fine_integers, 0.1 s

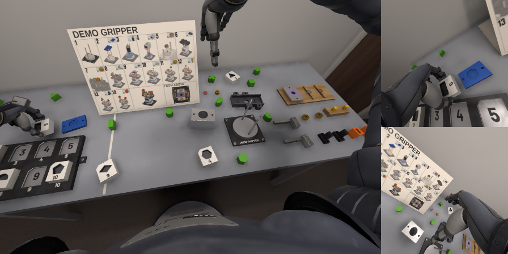R 495 -119 286, 0 0 -100, 100 0 0, 96, tips 15 -12 123, 21 106 124, 4 106 125, -13 107 122, -28 104 102. L 489 467 58, 0 1 -100, -95 -30 0, 46, tips 15 -16 125, 24 -77 125, 6 -77 125, -10 -42 57, -22 -41 51. Base. Camera 119 -11 504, 54 -8 -84, -15 -99 0
49482,-11898,28599,-22206,-22208,14,9600,1495,-1202,12307,2111,10563,12425,395,10631,12533,-1254,10666,12163,-2814,10435,10224,48882,46691,5763,-25293,18585,130,4606,1482,-1554,12456,2353,-7650,12528,620,-7670,12537,-1024,-4160,5660,-2172,-4139,5091,0,0,0

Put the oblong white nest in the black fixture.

49496,-11912,28592,-22211,-22210,11,9600,1492,-1201,12307,2112,10562,12425,393,10631,12533,-1256,10666,12164,-2816,10434,10224,47240,44519,5745,-21526,22930,57,3109,1684,-4454,11756,2249,-6151,12228,578,-6166,12132,-1048,-4178,5655,-2133,-4143,5062,-1,5,-1
